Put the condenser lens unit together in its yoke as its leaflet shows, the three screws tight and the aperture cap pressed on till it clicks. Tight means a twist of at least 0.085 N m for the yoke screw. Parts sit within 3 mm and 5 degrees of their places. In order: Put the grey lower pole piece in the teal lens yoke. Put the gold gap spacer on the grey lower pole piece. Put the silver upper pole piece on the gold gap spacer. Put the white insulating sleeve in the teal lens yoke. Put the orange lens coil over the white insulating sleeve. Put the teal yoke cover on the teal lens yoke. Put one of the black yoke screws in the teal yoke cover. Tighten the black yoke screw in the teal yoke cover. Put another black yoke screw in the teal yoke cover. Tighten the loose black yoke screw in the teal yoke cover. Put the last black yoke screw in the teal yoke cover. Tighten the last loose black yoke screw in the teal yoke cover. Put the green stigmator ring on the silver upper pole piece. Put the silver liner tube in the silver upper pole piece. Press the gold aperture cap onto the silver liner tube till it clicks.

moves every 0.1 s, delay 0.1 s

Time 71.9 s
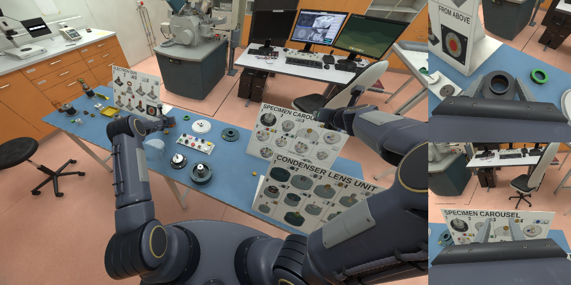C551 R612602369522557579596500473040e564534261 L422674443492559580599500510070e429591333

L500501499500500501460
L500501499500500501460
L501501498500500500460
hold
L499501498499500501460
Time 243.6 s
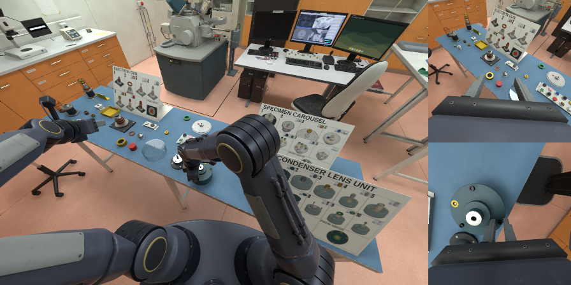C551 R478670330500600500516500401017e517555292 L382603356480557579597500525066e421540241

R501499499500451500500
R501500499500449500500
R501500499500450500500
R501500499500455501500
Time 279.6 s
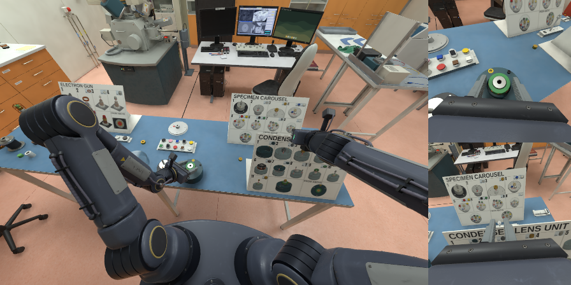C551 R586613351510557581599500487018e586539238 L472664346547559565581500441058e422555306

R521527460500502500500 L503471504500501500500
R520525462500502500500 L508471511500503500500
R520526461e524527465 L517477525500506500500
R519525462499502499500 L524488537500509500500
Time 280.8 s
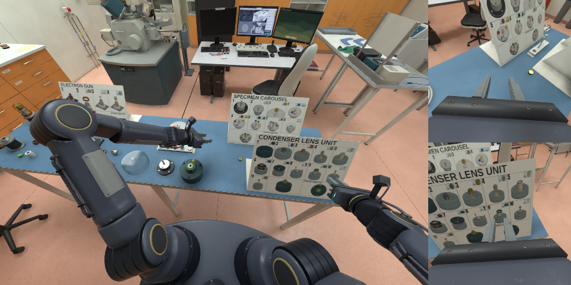C551 R613631310517557580598500479018e587553202 L494649380564559549561500421040e418559309

R524477489500502500500 L521496528500508500500
R526469491500502500500 L528496532500509500500
R527462493501502500500 L536497532500511500500
R527459495501502500500 L543496527500513501500
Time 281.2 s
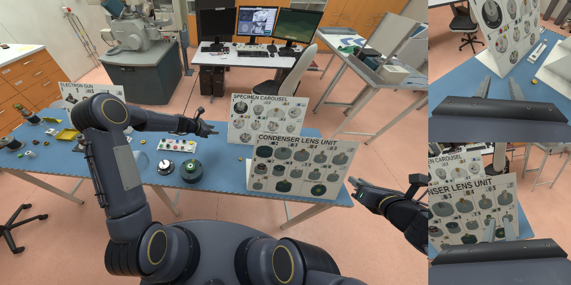C551 R624620306520558579597500475018e573544208 L506648394570559540550500413040e433561317

R525460496500502500500 L548495519500513500500
R521467497 L551494508501513500500
R515476498501501499500e495495510 L552495498501513500500
R507487498 L553495489500512500500
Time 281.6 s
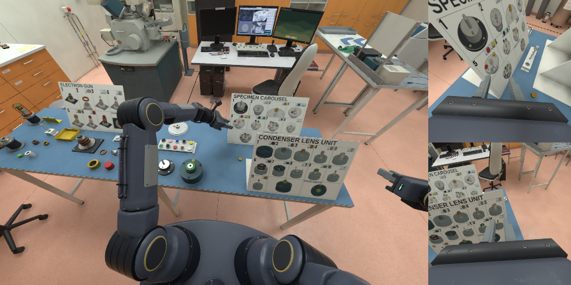C551 R634604305522558579596500473018e565539213 L527646401576560524530500405040e451568326

L551496484500511500500
R499499499 L550496480501510499500
L549496477501510499500
L549495477500510500500
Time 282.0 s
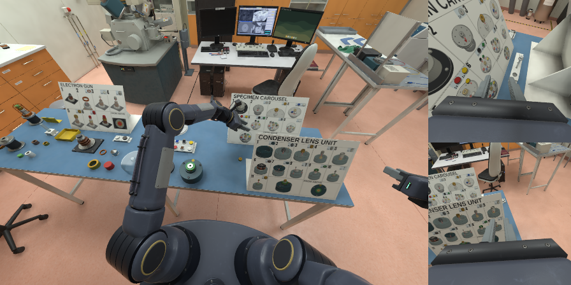C551 R635602304522557579596500473018e564539215 L550645393580559511514500401040e465573328

L549495477500510500500
L550496477500511500500
L548499478500511499500
L542506480500510499500
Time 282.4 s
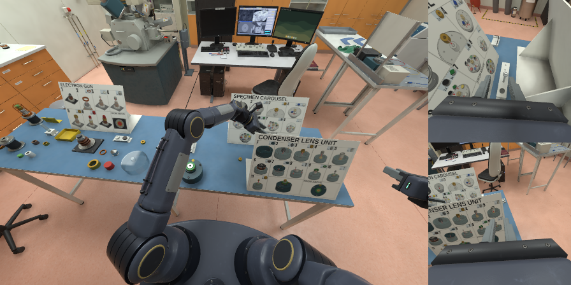C551 R635603305522557579596500473018e564539215 L572644384580560498498500400040e479578327

L535513483500508500500
L519521490
L506522496
L499512499
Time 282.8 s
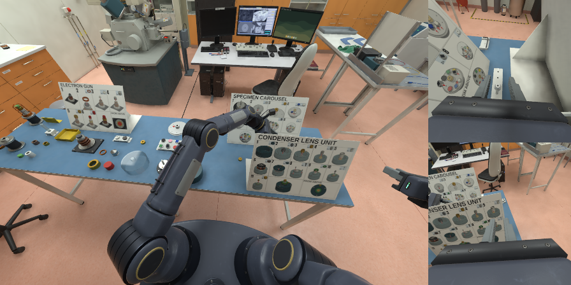C551 R635603305522557579596500473018e564539215 L584651378579560491488500401040e490588327

hold
hold
hold
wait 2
R497499499 L498499500
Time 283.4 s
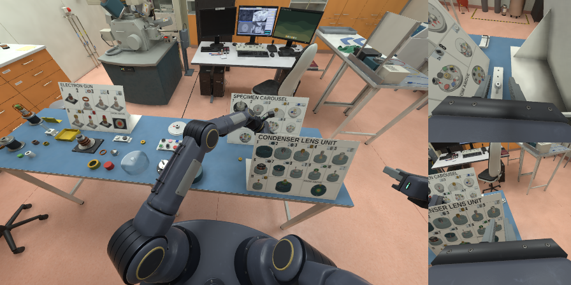C551 R635602305522557579596500473018e564539215 L584653378580560491489500401040e490589328

hold
L498499499
hold
hold
L503504499
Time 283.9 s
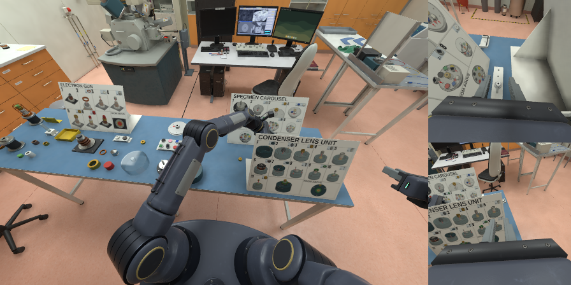C551 R635603305522557579596500473018e564539214 L584653378580560491489500401040e490589328

L507509499
L506513499
L502514500
L499514499500500499500
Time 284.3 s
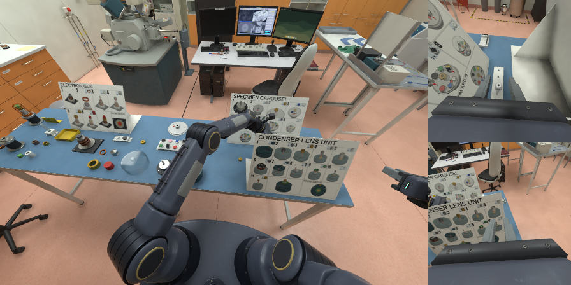C551 R635603305522557579596500473018e564539214 L587656378580560491489500401040e492593328

L499512499
L499507499
hold
hold
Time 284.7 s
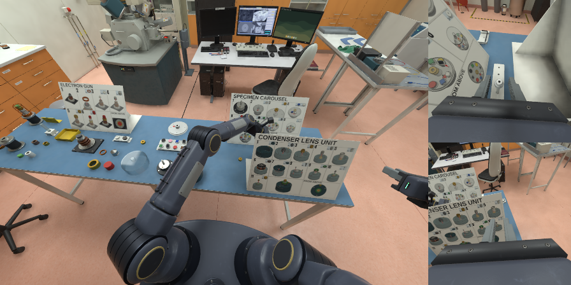C551 R635603305522557579596500473018e564539214 L587662378580559491488500401040e492597329

L498499499500500500460
hold
hold
hold
hold
